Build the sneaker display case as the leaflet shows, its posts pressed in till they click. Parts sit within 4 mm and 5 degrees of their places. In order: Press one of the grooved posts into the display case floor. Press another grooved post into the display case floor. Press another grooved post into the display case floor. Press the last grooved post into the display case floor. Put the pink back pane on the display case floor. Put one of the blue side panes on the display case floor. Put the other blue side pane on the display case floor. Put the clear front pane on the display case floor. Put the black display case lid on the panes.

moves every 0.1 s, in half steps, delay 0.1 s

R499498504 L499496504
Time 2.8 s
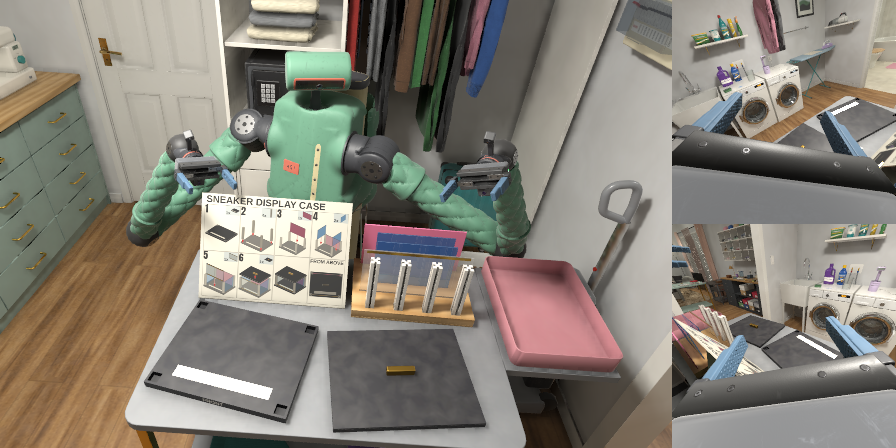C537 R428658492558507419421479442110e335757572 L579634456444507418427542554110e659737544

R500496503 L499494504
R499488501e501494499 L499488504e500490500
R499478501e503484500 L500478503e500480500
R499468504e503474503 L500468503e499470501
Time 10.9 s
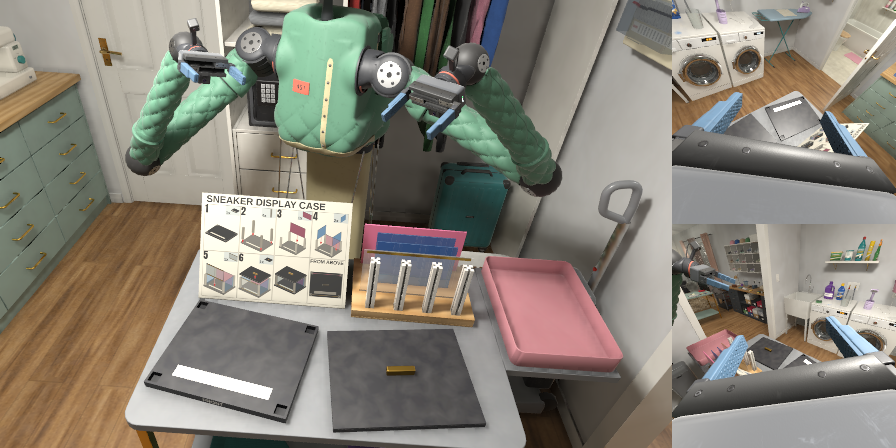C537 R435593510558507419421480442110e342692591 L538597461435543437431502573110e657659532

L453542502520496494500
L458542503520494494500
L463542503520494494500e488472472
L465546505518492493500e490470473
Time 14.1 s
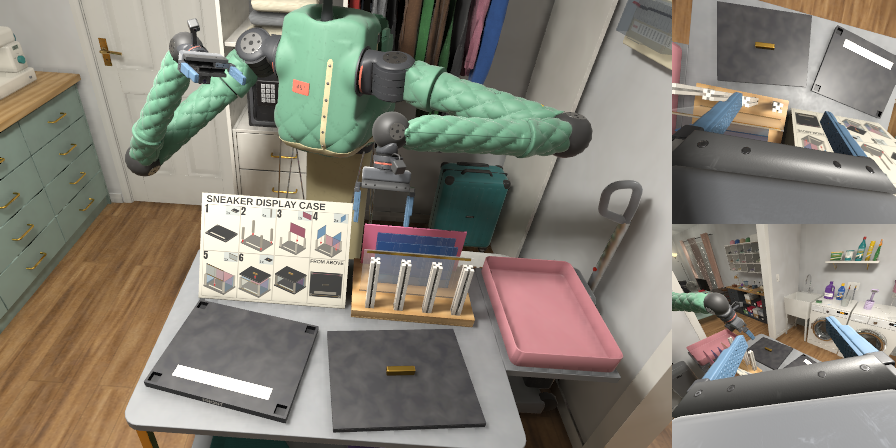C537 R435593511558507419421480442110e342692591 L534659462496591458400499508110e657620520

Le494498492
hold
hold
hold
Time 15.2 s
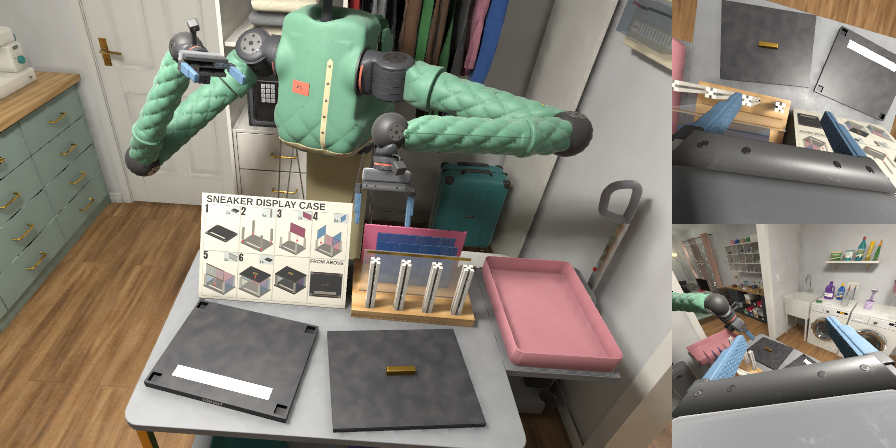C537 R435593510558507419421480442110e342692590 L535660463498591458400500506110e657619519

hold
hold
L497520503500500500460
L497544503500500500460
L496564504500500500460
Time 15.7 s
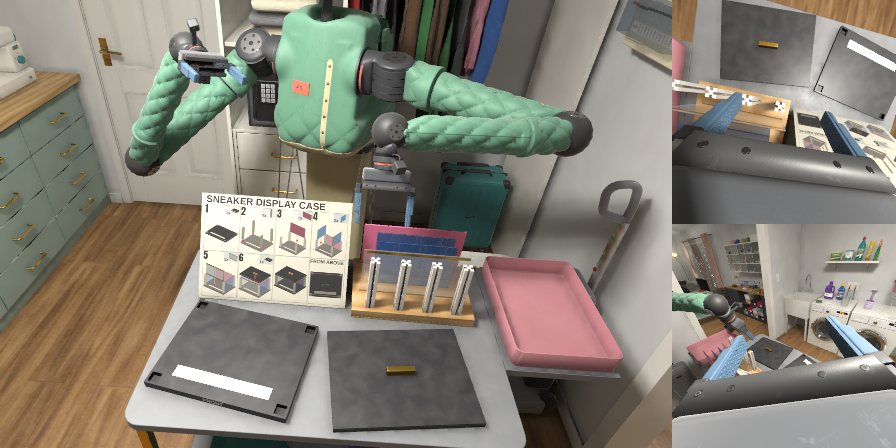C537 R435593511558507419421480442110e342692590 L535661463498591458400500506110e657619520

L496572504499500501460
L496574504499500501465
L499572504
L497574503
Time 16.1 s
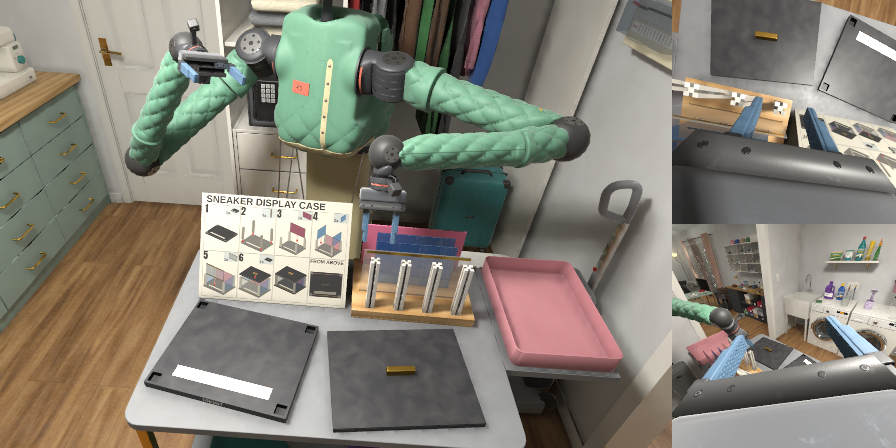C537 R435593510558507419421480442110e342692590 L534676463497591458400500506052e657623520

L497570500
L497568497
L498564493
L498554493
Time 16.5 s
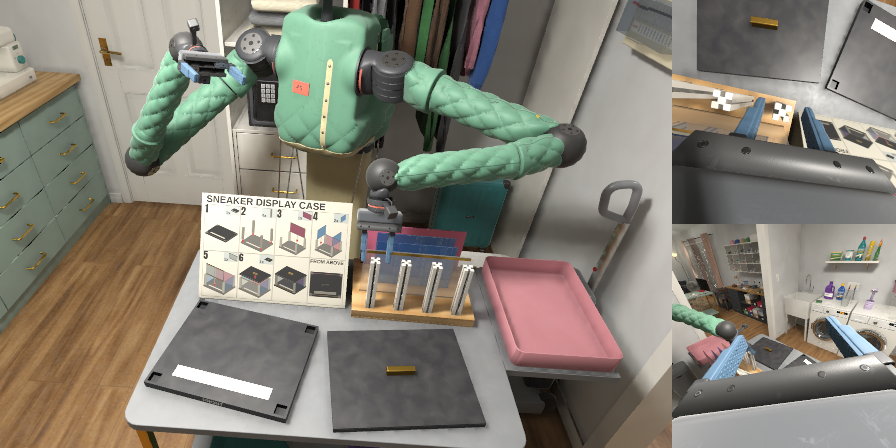C537 R435593510558507419421480442110e342692590 L534691463497591458400500506052e656628519

L499540496e487510487
L500522500
hold
hold
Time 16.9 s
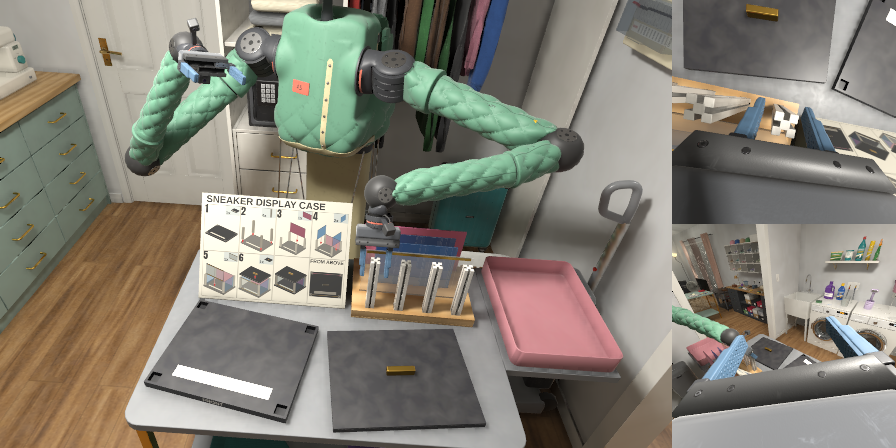C537 R435593510558507419421480442110e342692591 L534701461497591458400500506052e655630518

L497494503500500500460
L499496501500500500460
L499496501500500500460
L500496503500500500472
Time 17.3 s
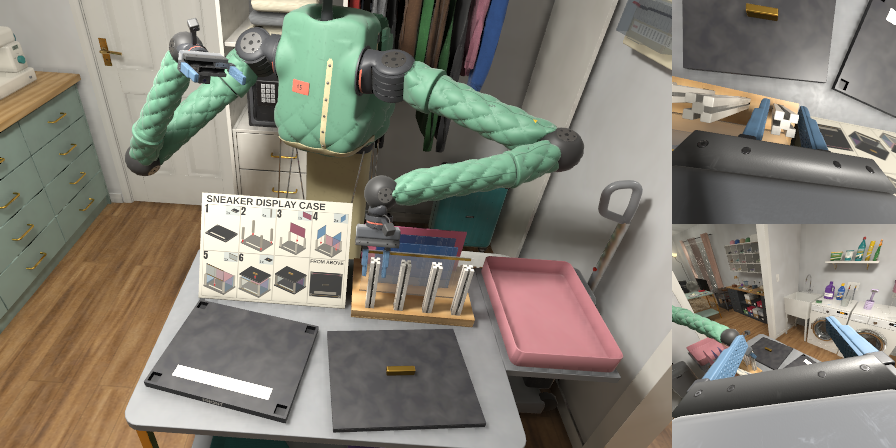C537 R435593511558507419421480442110e342692591 L534701461497591458400500506028e655630518

L497492503
L497472503
L496448501
L487430496
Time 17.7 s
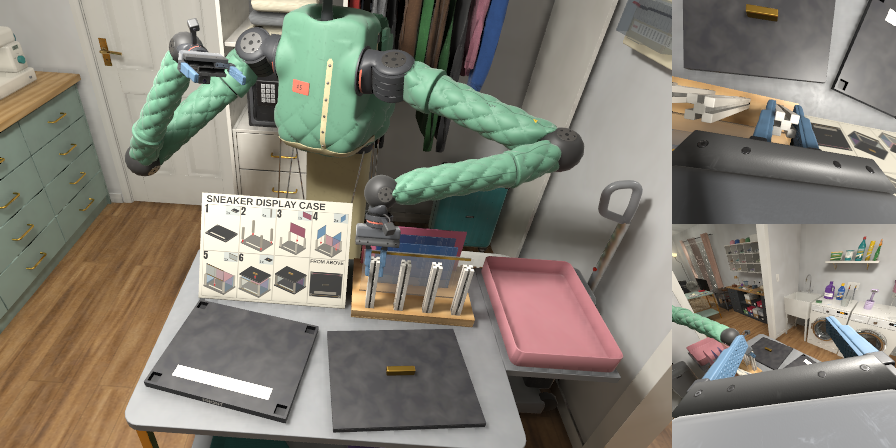C537 R435593510558507419421480442110e342692591 L534699461497591458400500506024e655629518

L472426489
L440446475500502500500
L413474463500504500500
L395492453500504500500e407522409
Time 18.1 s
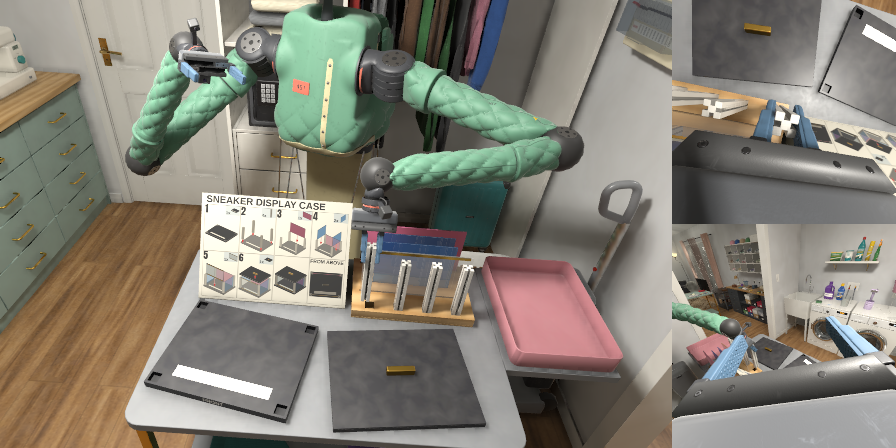C537 R435593511558507419421479442110e342692591 L528686458497591458400499506024e651628513

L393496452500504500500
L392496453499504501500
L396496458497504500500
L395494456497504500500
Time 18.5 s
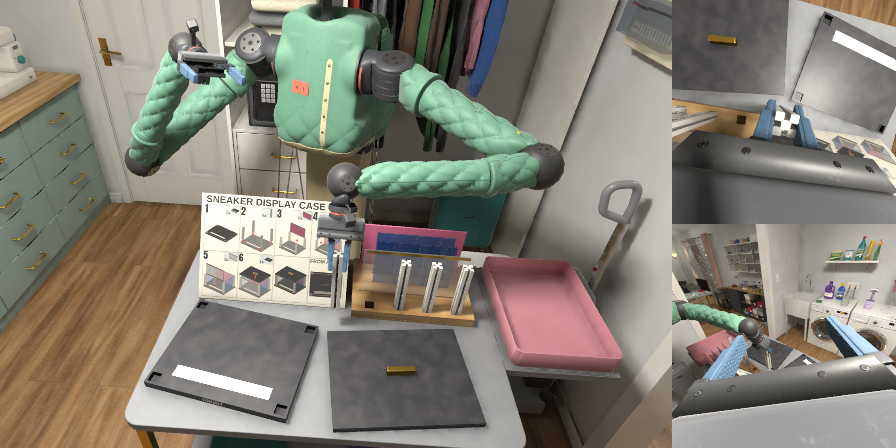C537 R435593510558507419421480442110e342692590 L507686448496591459400499509024e633633497

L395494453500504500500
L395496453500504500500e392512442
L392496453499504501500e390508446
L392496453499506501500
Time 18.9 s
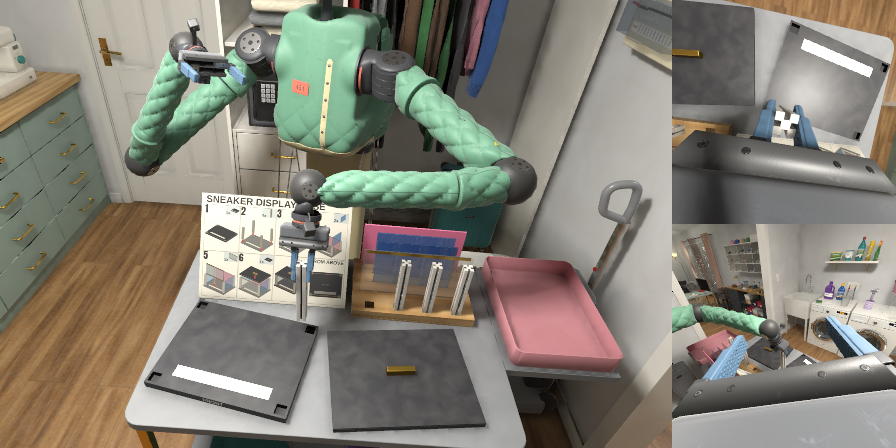C537 R435593510558507419421480442110e342692590 L485686438495591459401500512024e612636484

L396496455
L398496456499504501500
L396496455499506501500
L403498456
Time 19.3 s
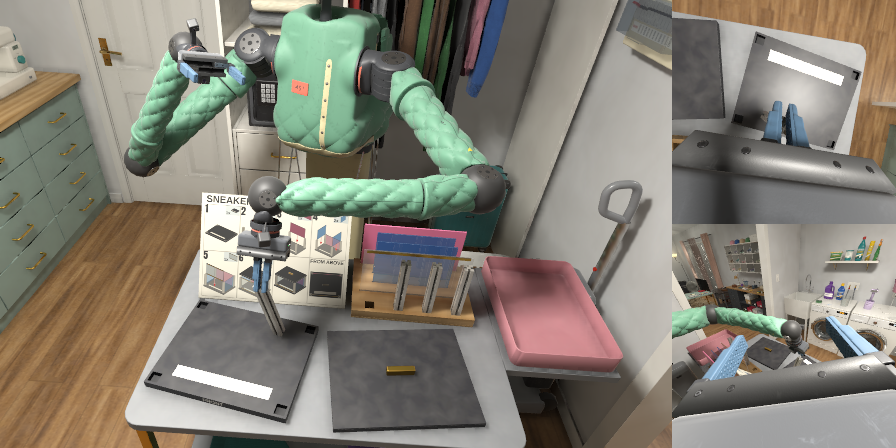C537 R435593510558507419421480442110e342692590 L463686428493591459401499515000e590637475

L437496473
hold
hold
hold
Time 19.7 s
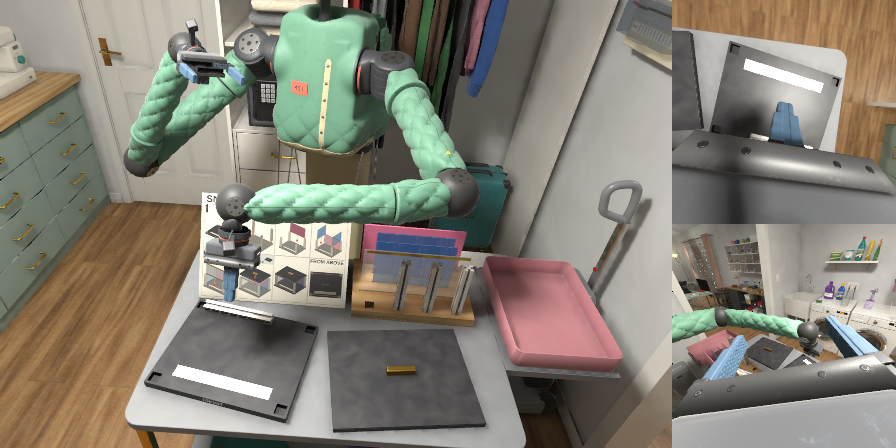C537 R434593510558507419421480442110e342692590 L449686421493591459401500517000e577638472

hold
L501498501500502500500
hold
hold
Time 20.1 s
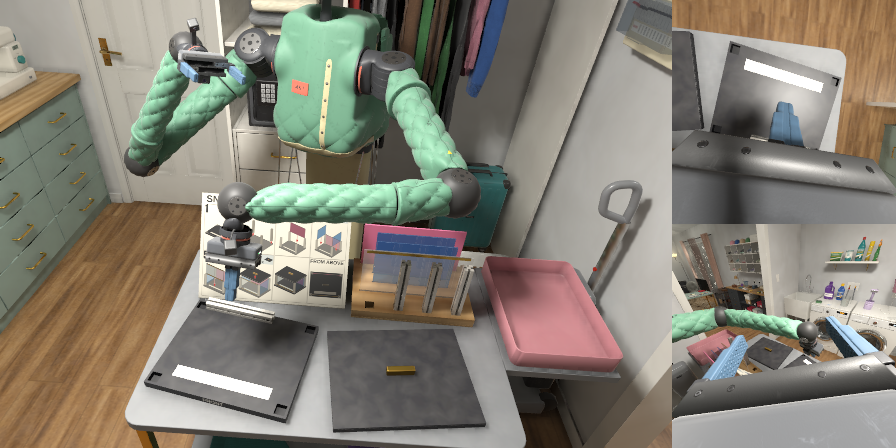C537 R435593511558507419421480442110e342692590 L449686422492591459402499518000e577638472

hold
L499496510501506496540
L496496516506514491540
L492496523510522484540
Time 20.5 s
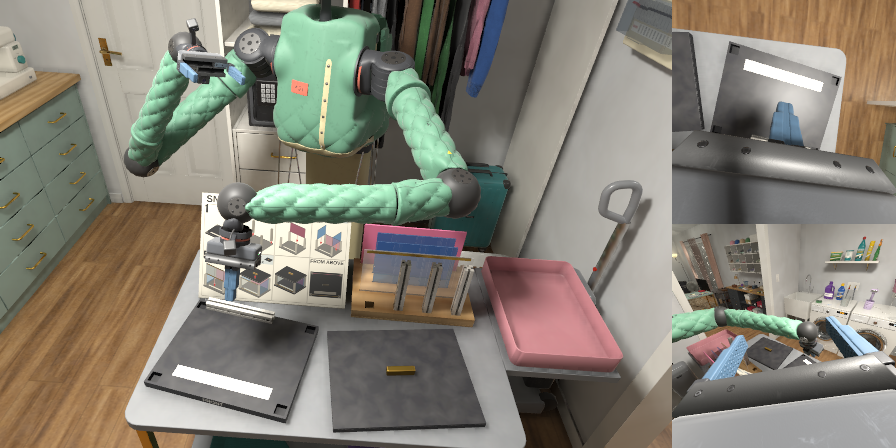C537 R435593511558507419421480442110e342692590 L449686422492591459402500519000e577638472

L490496527512526481540
L488496530512528481527
L491496530514528480500
L491498530514530477500
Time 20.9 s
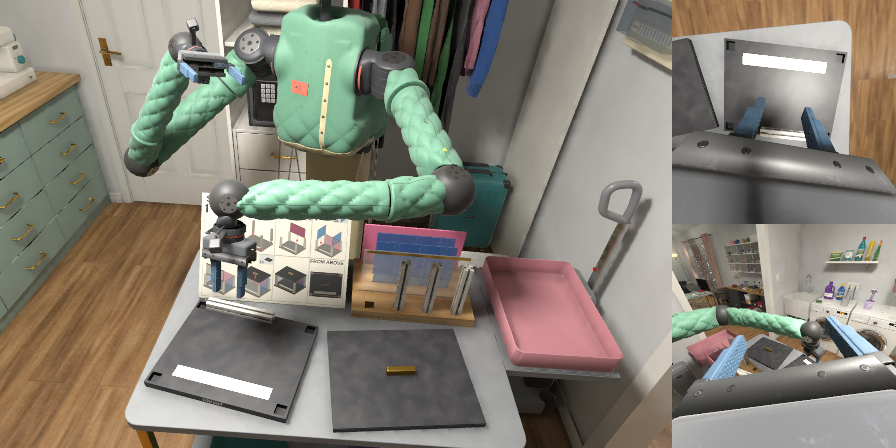C537 R435593511558507419421480442110e342692590 L447686427497595467407509536052e573635471

L491500530512530479500
L492500528514530480500
L492498528515530479500
L493498527514530477500
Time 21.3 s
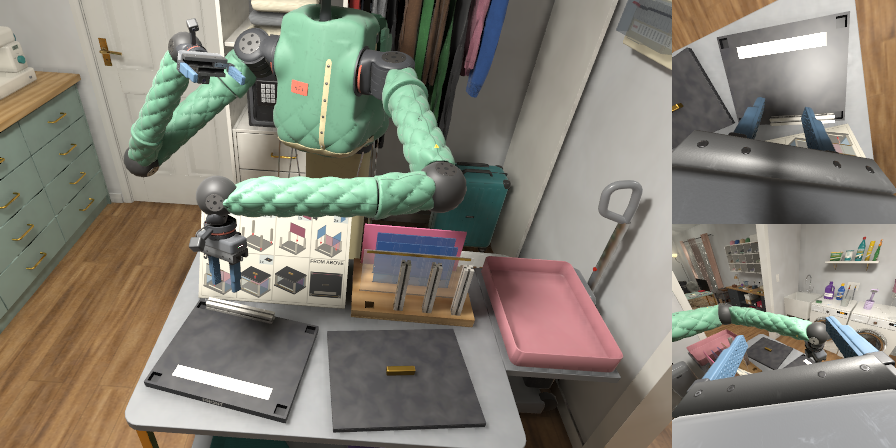C537 R435593511558507419421480442110e342692590 L445686433506597477420518557052e567632469

L495500526512530479500
L495502526514530480500
L496502524514530480500
L495502523512530479500
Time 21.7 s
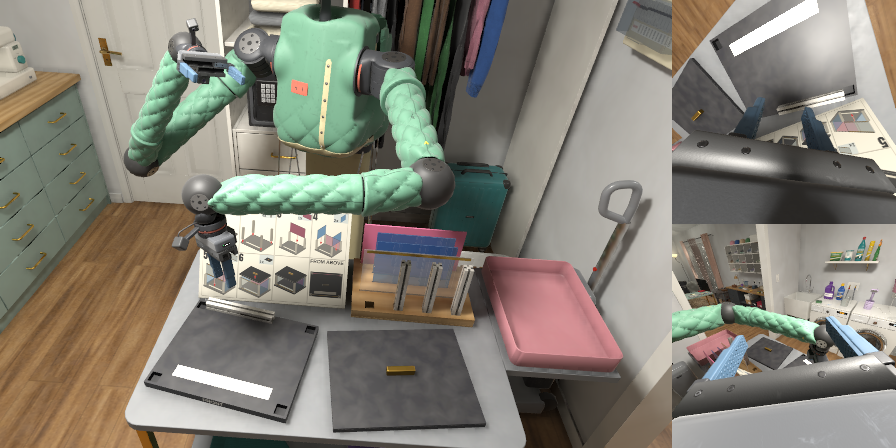C537 R435593511558507419421480442110e342692590 L443687438517597484437523575052e559630468

L495502523512530479500e448484496
L495504523514530477500e448464496
L496502521514530480500e445458497
L497502520514530480500e443448498
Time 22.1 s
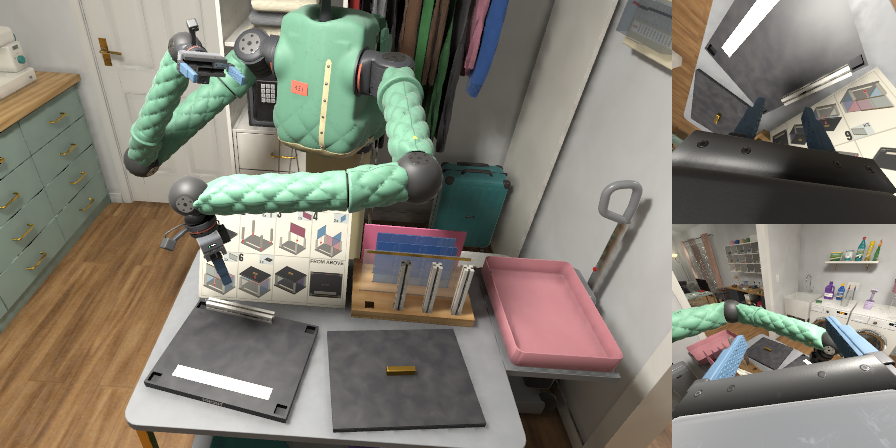C537 R435593511558507419421480442110e342692590 L442688442529595488459523588052e551625468

L497506520514530480500e439440499
L497504517512530479500e438444504
L497506520512530479500e434454505
Re503508506 L497514523515530479500e434466508
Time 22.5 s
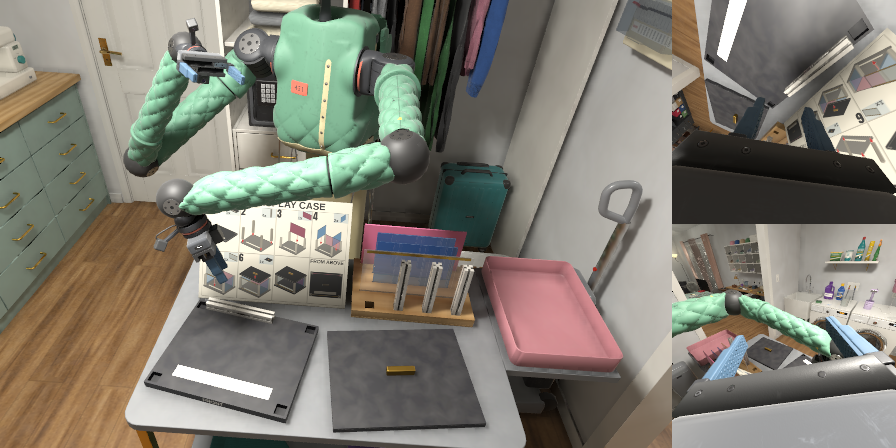C537 R434593511558507419421480442110e342692590 L441690446541591490483519597052e542612468

L493522524514530480500e434488508
L486550537514528480500e422510511
L481574546512528481500e411516514
L485592538511524483500e415534515
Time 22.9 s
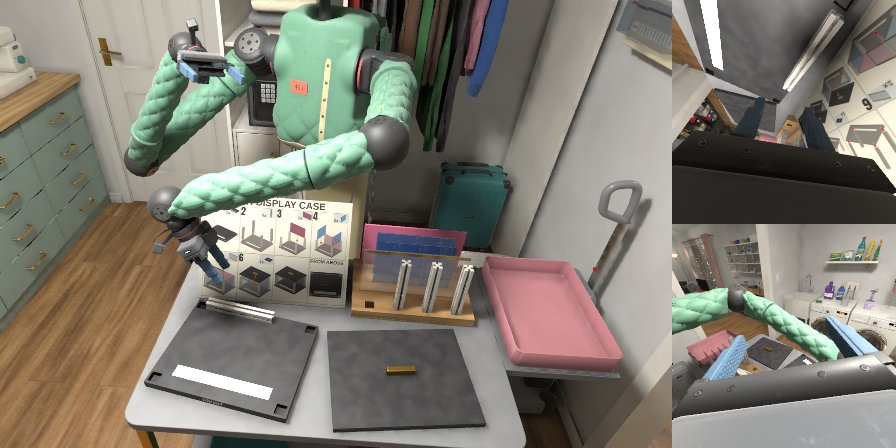C537 R435593511558507419421480442110e342692590 L439696451552585489506509599052e530606469

L490588524508520486500e435554512
L497574514507514490500e453554511
L502550507503510494500e466542509
Re501510504 L504526504501506499500
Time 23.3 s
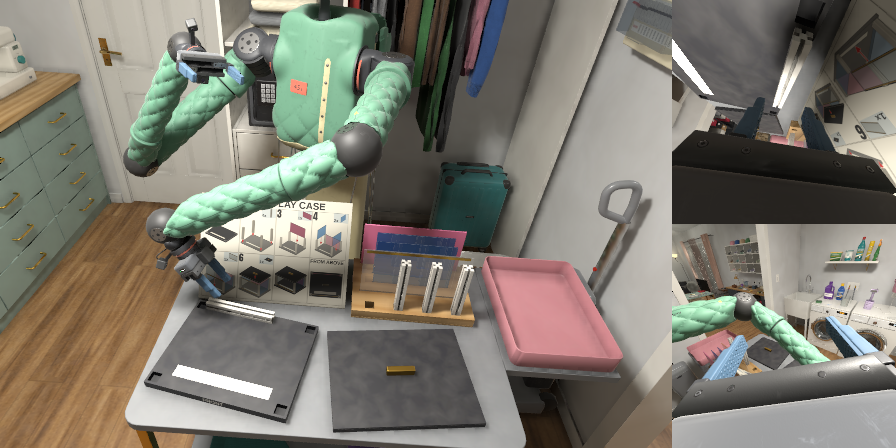C537 R434593511558507419421480442110e342692590 L436714457559579486521501598052e517613471

hold
L503498500500500500500
L500494500
L501500501
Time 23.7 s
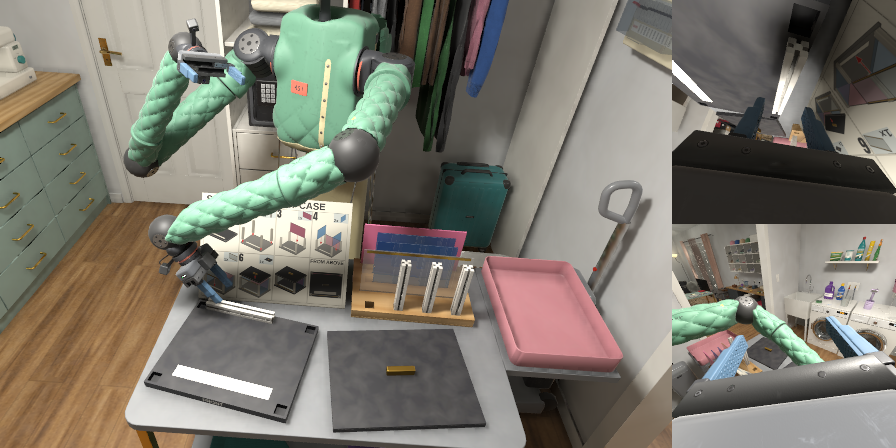C537 R435593511558507419421480442110e342692590 L436718457560579485524500597052e516616472

L501516501
L503534500
L503546500
L503546500
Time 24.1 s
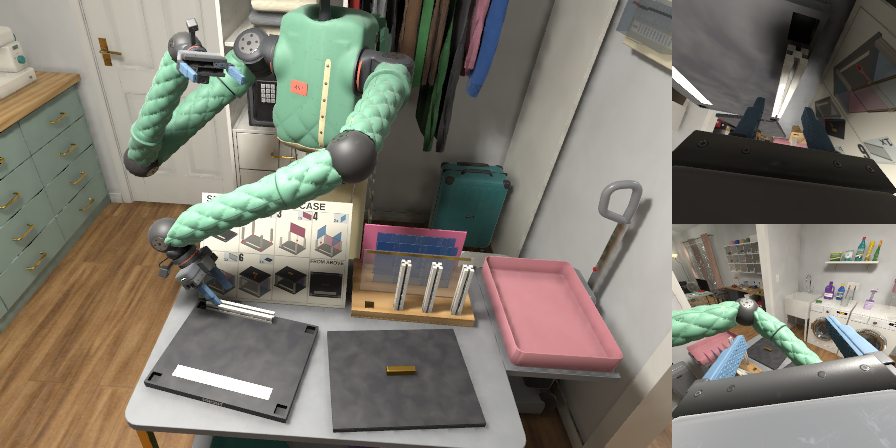C537 R434593511558507419421480442110e342692590 L436721457560579485524500597052e515618472

L501540501
L503532503
L503518503
hold
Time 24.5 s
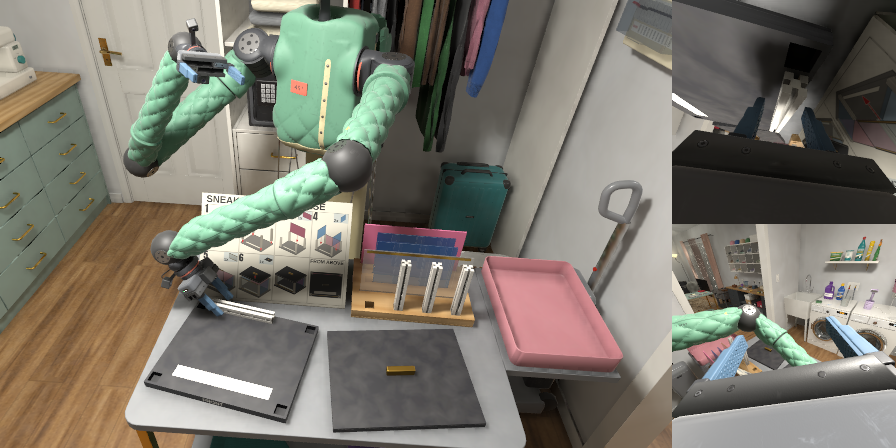C537 R434593511558507419421480442110e342692590 L436730457560579485524500597052e513624473

hold
L501496501500500500460
L503498500500500500460
L501498501500500500460
L504498501499498501467
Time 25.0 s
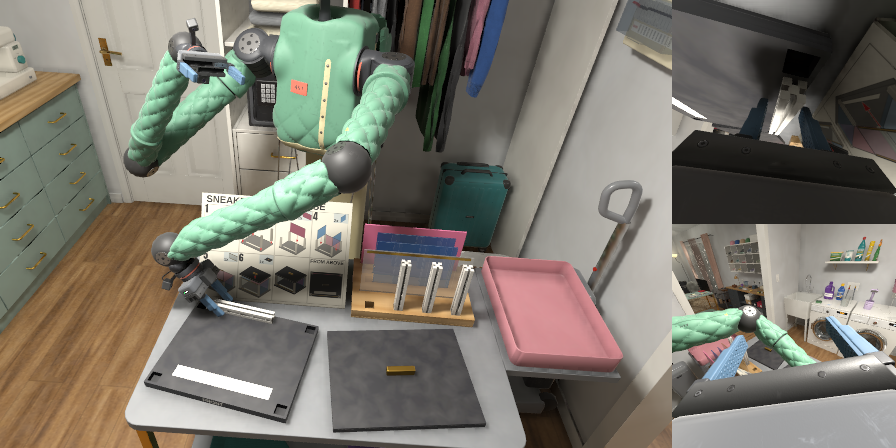C537 R435593511558507419421480442110e342692590 L436731457560579485524500597033e513624473

L503496503
L503496500500500500500
L501496501
hold
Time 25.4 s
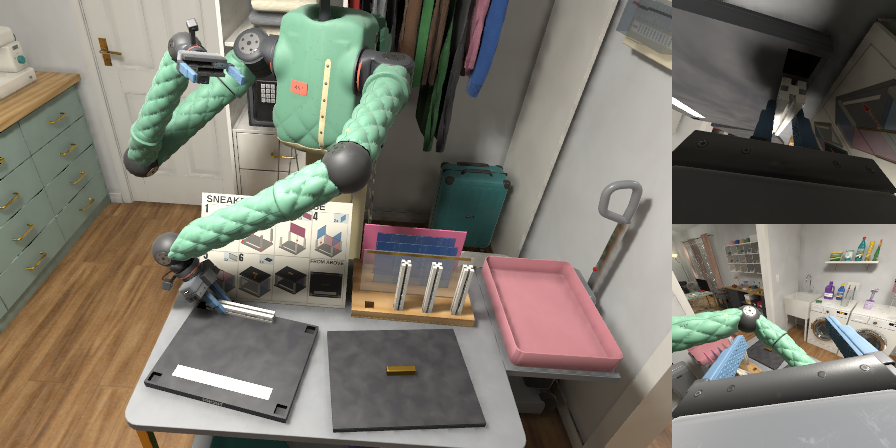C537 R435593511558507419421480442110e342692590 L436731457560579485523500597023e513624473

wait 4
L504498499
hold
hold
L504496501
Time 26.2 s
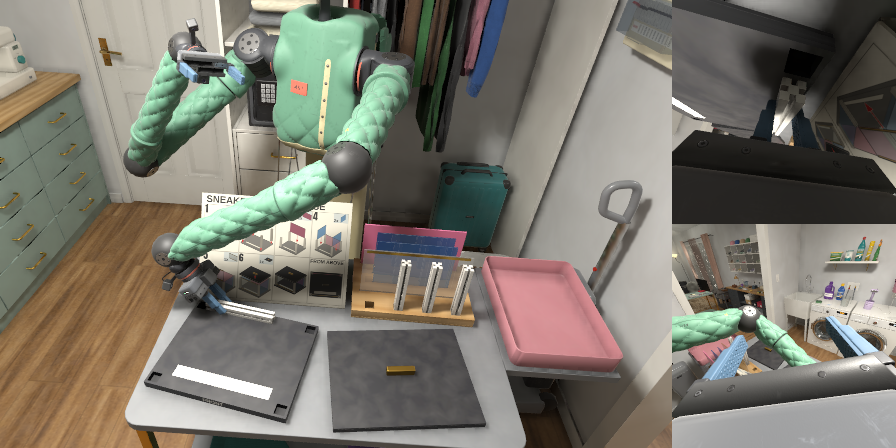C537 R434593511558507419421480442110e342692590 L436731456560579485524500597023e513625473

hold
L501492501
L501472501
L500448500499500501500
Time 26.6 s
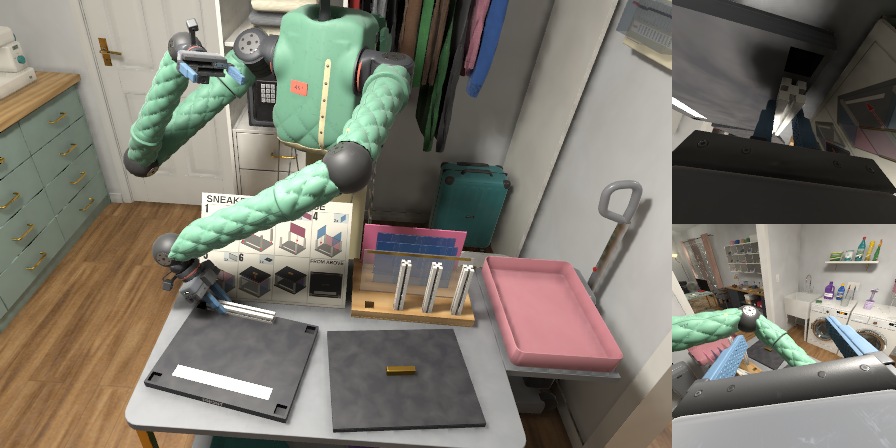C537 R434593511558507419421480442110e342692590 L436731456560579485524500597023e514624473

L490428496497496506500
L479426493494492509500e493464502
L474440489492488514500
L474462492488484519500
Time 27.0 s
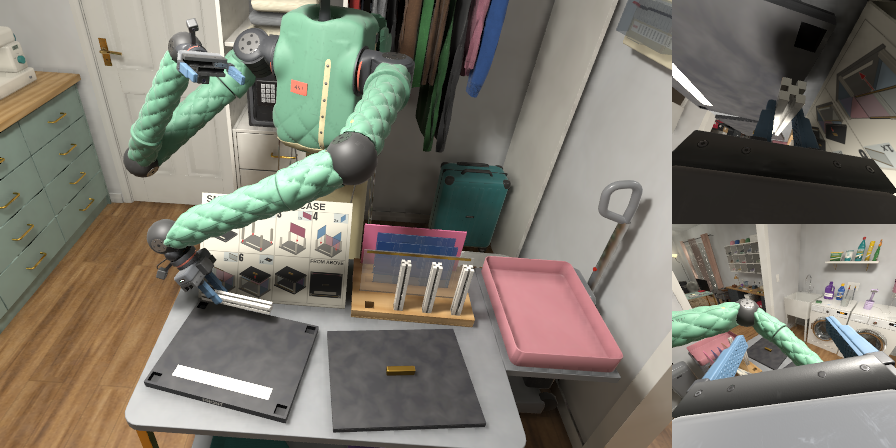C537 R435593511558507419421480442110e342692590 L434719455557581485521503598023e515617472

L474474489488482521500
L467472485488482521500
L463468481485480524500
L460468481482478527500
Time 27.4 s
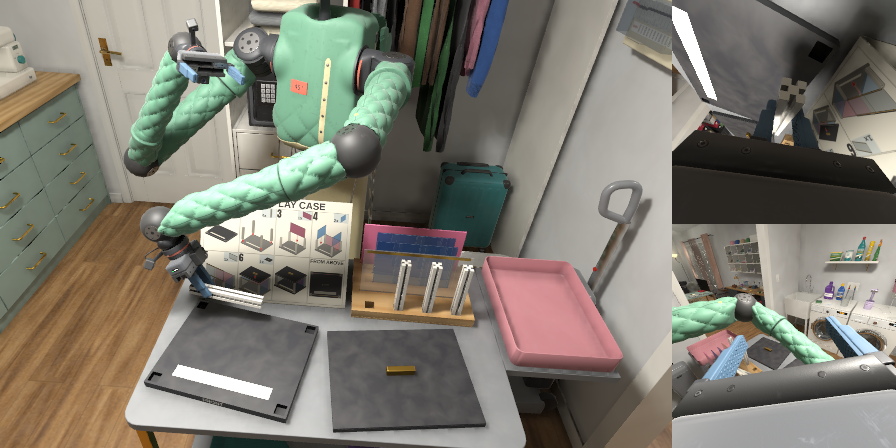C537 R434593511558507419421480442110e343692590 L427712453547587484508513599023e517613471

L460466478483476529500
L463468475483476529500
L466468472483478529500
L470470474482478527500
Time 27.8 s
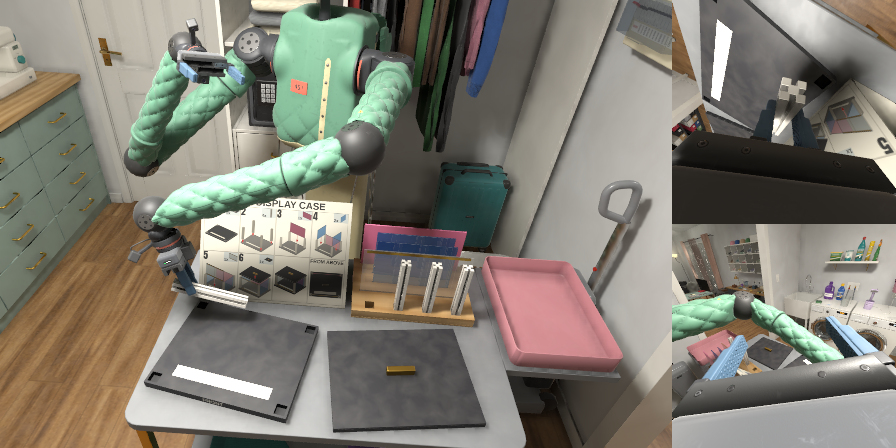C537 R434593511558507419421480442110e343692590 L418706448533592480487525596023e520611471

L470470471481476529500
L471470469482478530500
L476474468483478529500
L477474466483476529500
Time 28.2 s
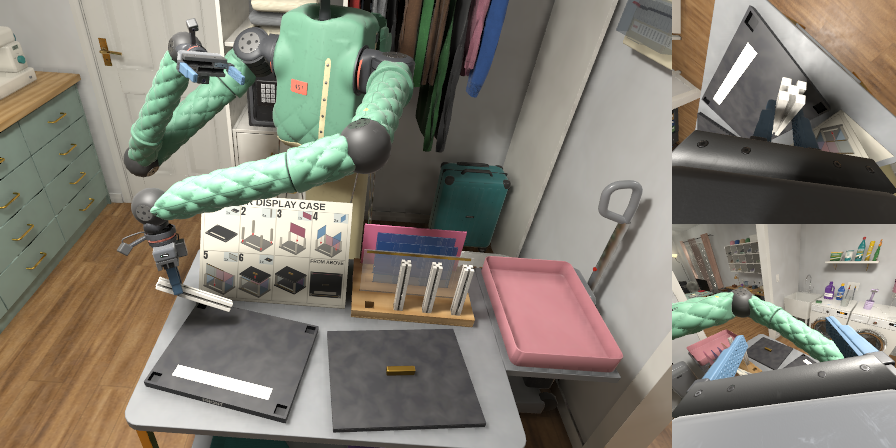C537 R435593511558507419421480442110e343692590 L412701442518595473467532589023e523609470

L480476466482476527500
L481476465482478527500
L484478462482478527500
L487480462483478529500
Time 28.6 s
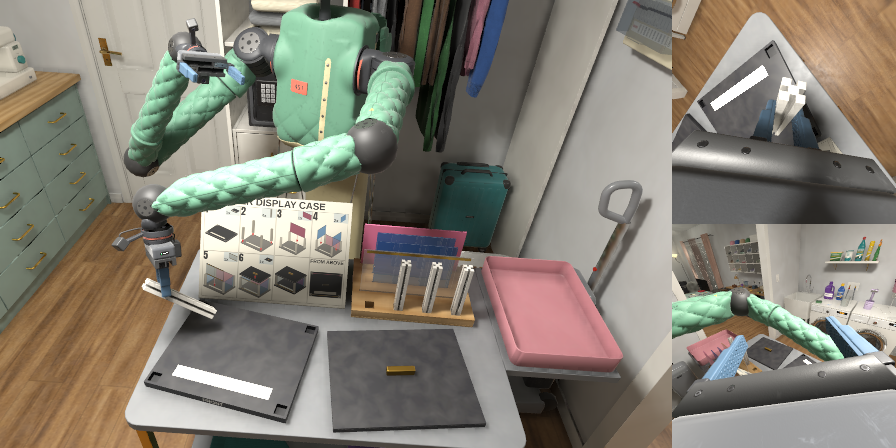C537 R434593511558507419421480442110e343692590 L407697434504593463446533577023e526609470

L490480462483478529500
L492480459482476530500
L495482459481476529500
L497486460482478527500e500516500
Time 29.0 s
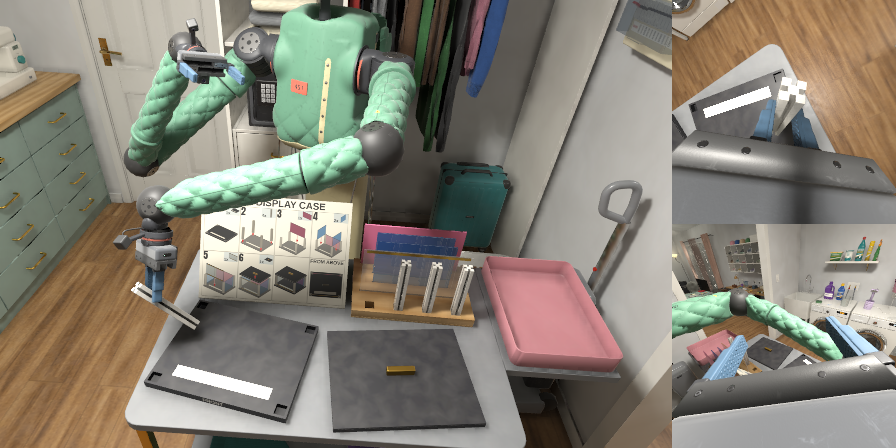C537 R435593511558507419421480442110e343692590 L404693425493587452428529563023e529610469

L499488458482478527500
L501486456483478529500
L504488456483478529500
L508490455483478526500
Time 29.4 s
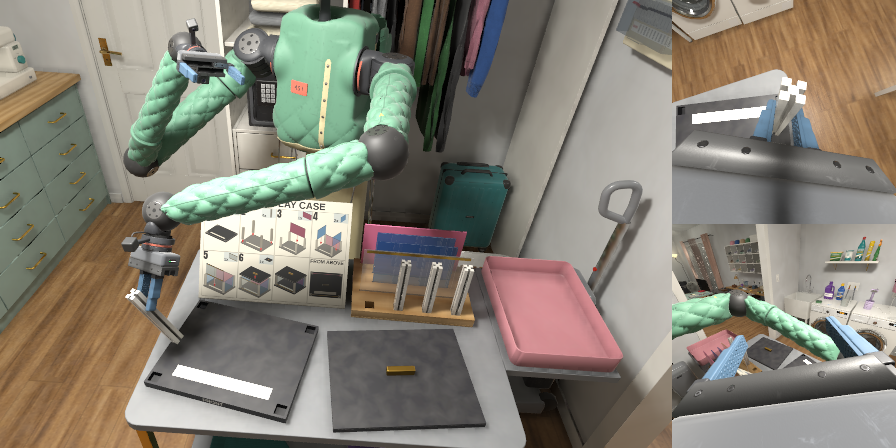C537 R434593511558507419421480442110e342692590 L403691416485578439414520547023e532612469

L508492460486480523500
L507492470488484519500
L505494477489486517500
L505496480490488516500
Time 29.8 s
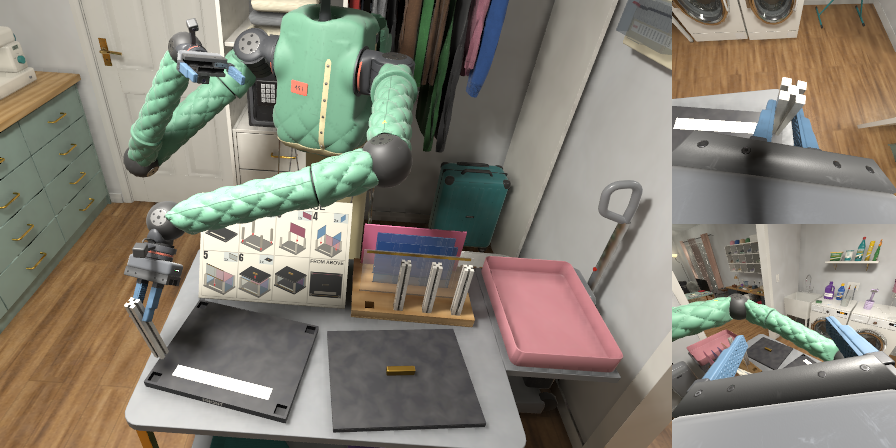C537 R435593511558507419421480442110e342692590 L404690408482569430406509532023e534617468

L507508479492488514500
L508524477492490511500
L507538484e479536505
L504536493e479530505
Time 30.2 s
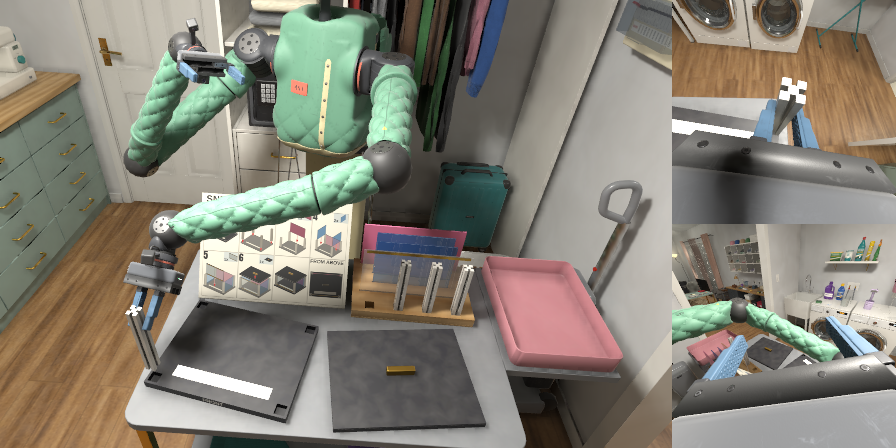C537 R435593511558507419421480442110e342692590 L404692403482562424403501524023e535622468

L503522500e482524504
Le483516503
hold
hold
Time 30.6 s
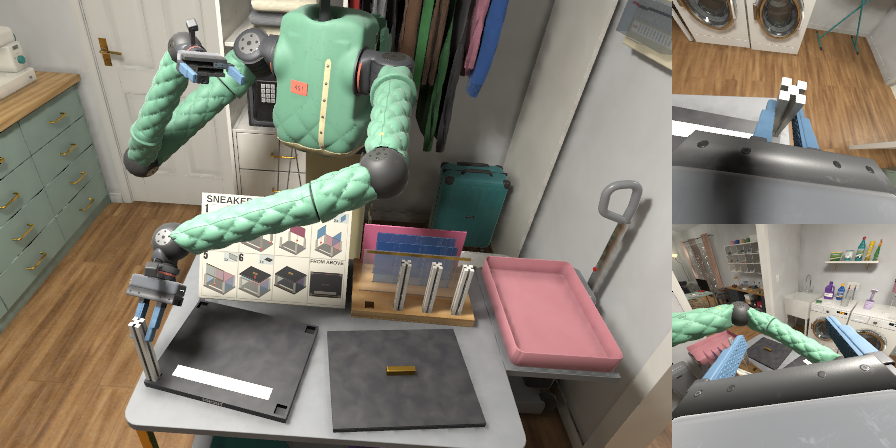C537 R434593511558507419421480442110e342692590 L405698402482562423403501523023e534625469

L509498508496500507500
L514502514492500514500
L514506511
L507506504
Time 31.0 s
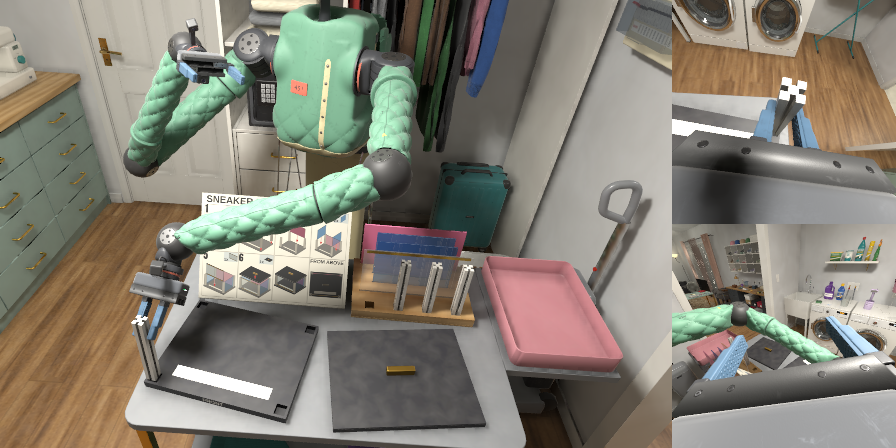C537 R434593511558507419421480442110e342692590 L406699403479559422403497523023e537626468

L504504504
L507502507
L504498501503500497500
L497500497506500494500
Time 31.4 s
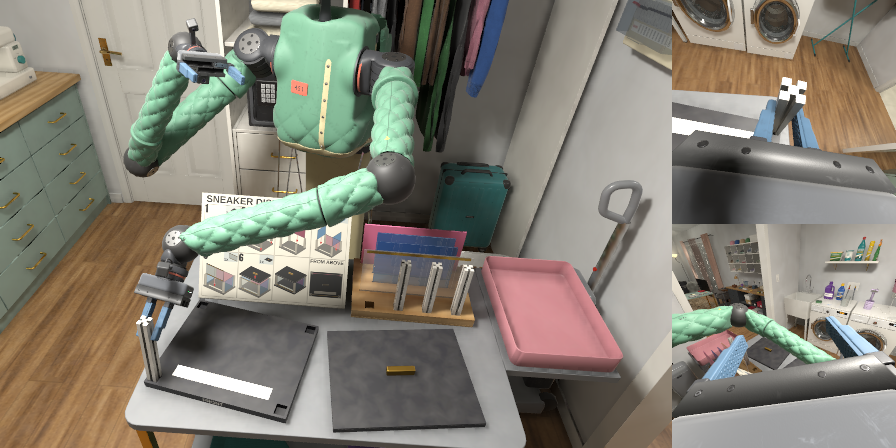C537 R434593511558507419421480442110e342692590 L407700404478557421403495524024e538628468

L490504496506500491500
L490506496506500491500
hold
L500498500
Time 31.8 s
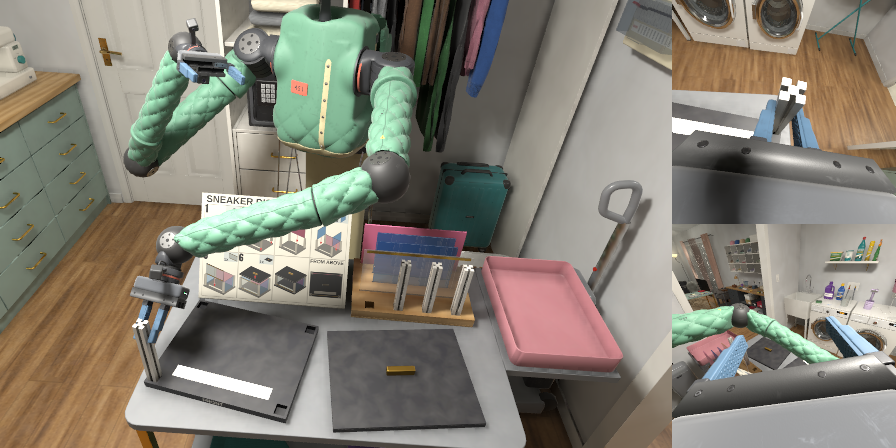C537 R435593511558507419421480442110e342692590 L405701403481561423403500523024e534627469

hold
hold
L503504500
L503512500501500499500
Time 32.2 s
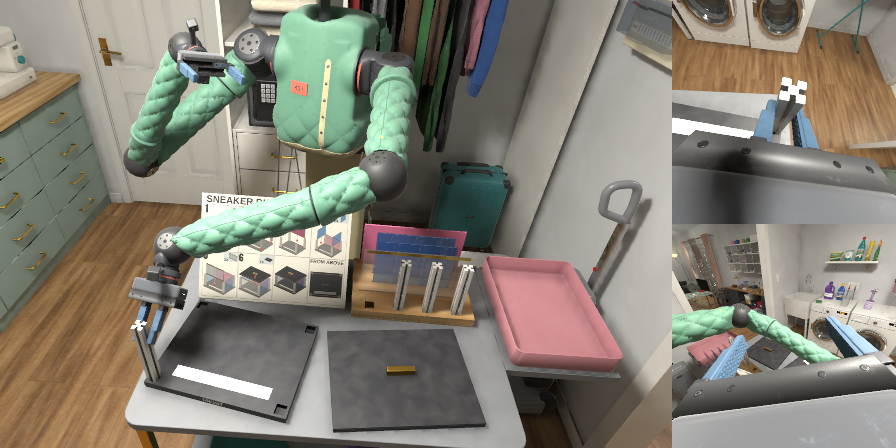C537 R435593511558507419421480442110e342692590 L405702403482562424403500523023e533627469

L501520499e480516506
L501522496e480518506
L503524497e479522505
L504524496501500501500
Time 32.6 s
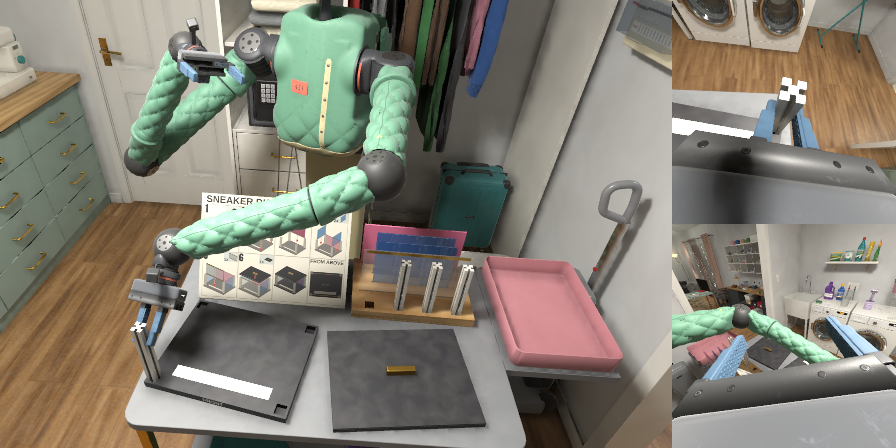C537 R435593511558507419421479442110e342692590 L404703403482562424403501524024e532627469

hold
hold
L504514499
L504504501
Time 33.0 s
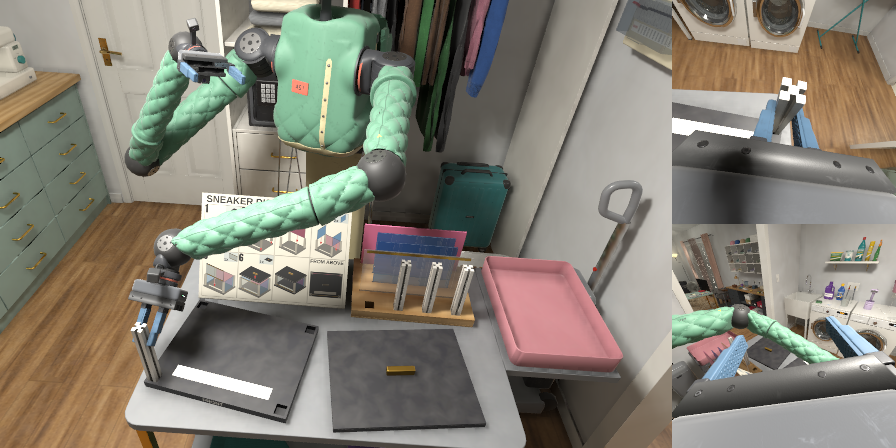C537 R435593511558507419421480442110e343692590 L404703403482562424403500523023e532628469

L504496501
L504490501
hold
hold
